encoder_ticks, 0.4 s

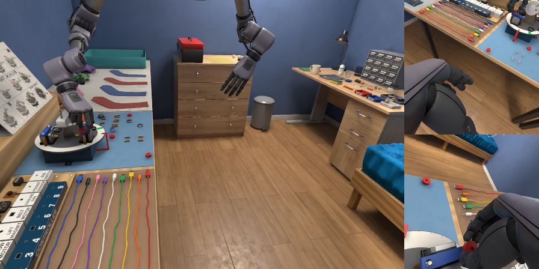R joints -23 33 103 55 -49 -51, 321 -378 140, 3 -7 -100, 70 71 -3, 18, tips 15 29 124, 21 58 124, 5 65 125, -12 43 56, -28 40 51. L joints -35 26 138 51 -86 0, 180 211 268, -53 -26 -81, -77 55 32, 96, tips 15 12 123, 26 -105 124, 5 -106 125, -16 -106 122, -40 -102 103. Torso joints 772. Base. Camera 1215 -127 568, -87 19 -46, 19 98 5
1786,2427,3216,2679,1488,1464,18,15,29,124,21,58,124,5,65,125,-12,43,56,-28,40,51,1655,2340,3615,2631,1070,2048,96,15,12,123,26,-105,124,5,-106,125,-16,-106,122,-40,-102,103,772,0,0,2048

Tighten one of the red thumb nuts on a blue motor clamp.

1787,2427,3214,2678,1486,1461,37,12,18,124,23,71,125,5,74,125,-12,41,62,-27,38,56,1655,2340,3615,2631,1071,2048,96,15,12,123,26,-105,124,5,-106,125,-16,-106,122,-40,-102,103,772,0,0,2048
